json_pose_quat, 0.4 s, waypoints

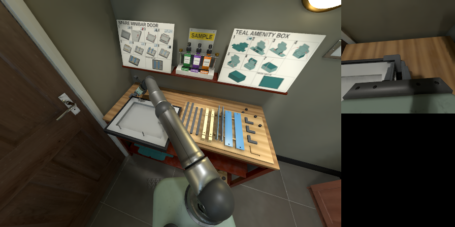R 790 401 74, 25 68 -69, 94 -35 0, 16. Base. Camera 10 145 697, 65 -4 -75, -6 -100 0
{"arm": {"position": [0.790, 0.401, 0.074], "rotation": [0.224, -0.756, -0.524, -0.321], "gripper": 0.016}, "base": [0.000, 0.000, 0.000]}

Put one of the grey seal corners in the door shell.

{"arm": {"position": [0.785, 0.404, 0.065], "rotation": [0.221, -0.761, -0.518, -0.323], "gripper": 0.000}}
